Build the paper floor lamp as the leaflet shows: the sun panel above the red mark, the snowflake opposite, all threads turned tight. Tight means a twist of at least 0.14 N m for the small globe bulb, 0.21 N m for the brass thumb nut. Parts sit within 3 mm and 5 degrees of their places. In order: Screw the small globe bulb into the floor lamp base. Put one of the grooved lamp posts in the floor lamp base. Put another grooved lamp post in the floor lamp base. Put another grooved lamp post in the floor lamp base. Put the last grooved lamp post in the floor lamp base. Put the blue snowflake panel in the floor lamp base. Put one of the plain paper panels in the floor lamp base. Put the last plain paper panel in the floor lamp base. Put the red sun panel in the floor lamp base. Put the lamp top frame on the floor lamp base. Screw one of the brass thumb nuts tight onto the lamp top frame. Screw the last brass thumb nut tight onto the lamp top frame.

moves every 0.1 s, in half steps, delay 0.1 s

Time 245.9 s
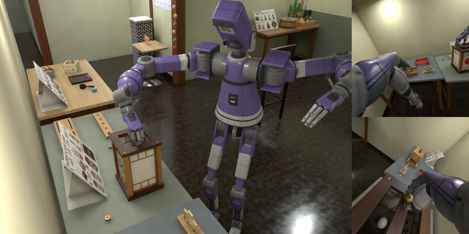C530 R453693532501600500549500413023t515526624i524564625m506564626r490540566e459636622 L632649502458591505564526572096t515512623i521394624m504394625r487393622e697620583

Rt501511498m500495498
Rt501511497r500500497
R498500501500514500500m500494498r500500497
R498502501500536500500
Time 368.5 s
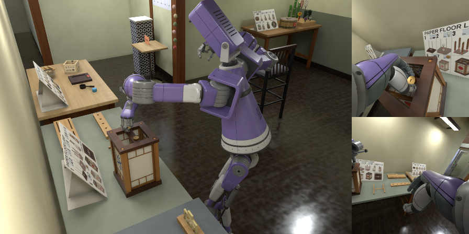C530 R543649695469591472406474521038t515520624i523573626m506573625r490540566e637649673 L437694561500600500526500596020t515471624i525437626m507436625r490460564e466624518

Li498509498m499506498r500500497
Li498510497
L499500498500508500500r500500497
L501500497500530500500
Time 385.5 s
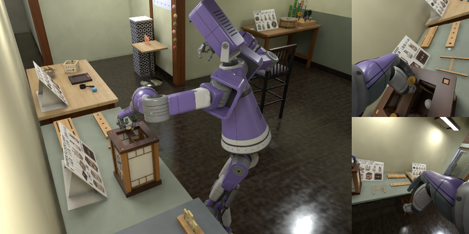C530 R543649695469591472406474521038t515520624i523573626m506573625r490540566e637649673 L437694561500600500600500497026t513474624i524433626m505434625r490457556e478625489

L501500502500416500500t502494500i500506500m501504500e458492572
L500500500498440501500t502494500i500506500
L500500500498468501500t501499500i500501500m500501500
L500500500498488501500t501493498i499503499m500503499r500499499
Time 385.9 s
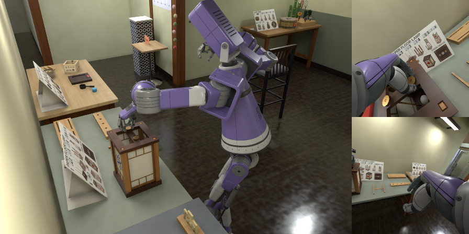C530 R543649695469591472406474521038t515520624i523573626m506573625r490540566e637649674 L437694561500600500591500541021t514472625i524436626m506435626r490460566e472624499

Lt502487497i498506498m500506498r500500497
Lt502484495i498508497m500507497
Lr500500497
Lt502484496i499509498m500508497r500500497
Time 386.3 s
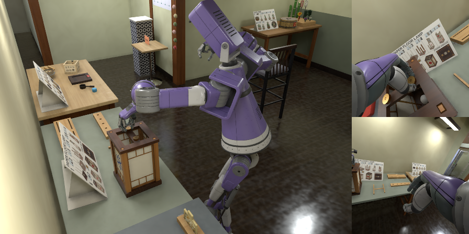C530 R543649695469591472406474521038t515520624i523573626m506573625r490540566e637649673 L437694561500600500590500543020t514471624i524437625m506436625r490460564e471624500

Lr500500497
Lr500500497
L500500500500502500500t503483495r500499497
L499500498502512499500i498509497
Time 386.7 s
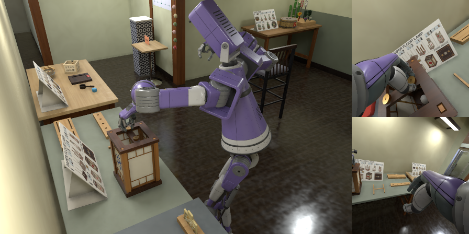C530 R543649695469591472406474521038t515520624i523573626m506573625r490540566e637649673 L437694561500600500590500543019t514471625i525437626m506436625r490460560e471624500

L499500498502524499500r500499497
L499500498500534500500t502482494r500499498
L500500500500540500500
L500500500500540500500e521498465
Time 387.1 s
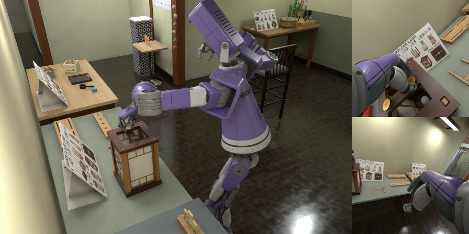C530 R543649695469591472406474521038t515520624i523573626m506573625r490540566e637649673 L437694561500600500598500521019t518471624i524437626m506436625r490458557e475625494

L500500500500538500500t497482494r500499499
L500500500500536500500t496485496i498508498m500506498
L499500498500534500500t495484495i498508497m500507497
L499500498502530499500t495483494
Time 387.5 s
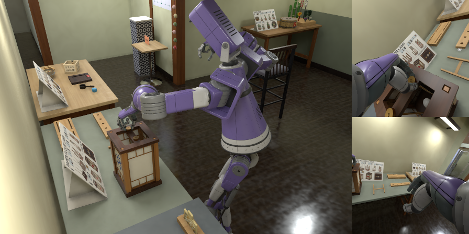C530 R543649695469591472406474521038t515520624i523573626m506573625r490540566e637649673 L437694561500600500600500494018t519470624i524437626m506437625r490457556e478625488

L499500498502528499500t494483494i499509497
L501500497500526500500t492483494
L501500497500526500500
L499500498500522500500
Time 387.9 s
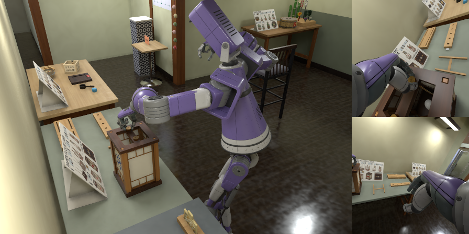C530 R543649695469591472406474521038t515520624i523573626m506573625r490540566e637649673 L437694561500600500597500475018t521470624i524437626m506437625r490457556e481626484

L499500498500518500500t489484494
L499500498500512500500
L498500496
hold
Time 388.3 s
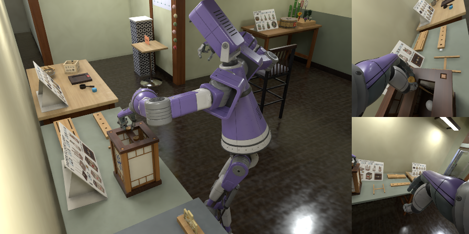C530 R543649695469591472406474521038t515520624i523573626m506573625r490540566e637649673 L437694561500600500594500466017t520470624i524438625m506437625r490457556e482627482

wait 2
Lt494492498i499504499m500503499
Lt499500500i499500500m500501500
Lt500501500i500499500m500499500
L500500496499496498500t499502500i500498500m500498500
L500500496499478498500t499502500i500498500m500497500e490492512
L498502496500454500500t499502500i500498500m500497500
